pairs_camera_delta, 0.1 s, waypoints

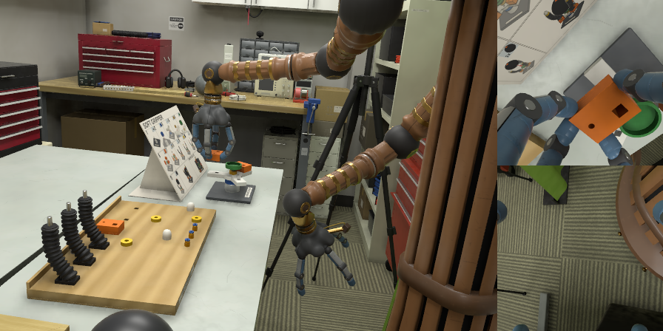R 240 323 1426, 36 76 53, -70 60 -38, 195, tips 0 -110 179, 109 0 179, 0 109 179, -109 0 179. L -136 -42 1589, -7 96 28, 14 -27 95, 56, tips 0 61 179, 17 0 178, 0 -14 178, -43 0 178. Base. Camera 1311, 7 -96 -28

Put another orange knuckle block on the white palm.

R: position x=-1 y=-1 z=+0 rotation rx=+0.0 ry=+0.1 rz=-0.2 index index_x=+0 index_y=+0 index_z=+0 middle middle_x=+0 middle_y=+0 middle_z=+0 ring ring_x=+0 ring_y=+0 ring_z=+0 | L: position x=+0 y=+6 z=+1 grip=-14 thumb thumb_x=+0 thumb_y=-16 thumb_z=-4 index index_x=-21 index_y=+0 index_z=-13 middle middle_x=+0 middle_y=+19 middle_z=-11 ring ring_x=+22 ring_y=+0 ring_z=-8 | base forward=+0 left=-1 turn_left=+0.0
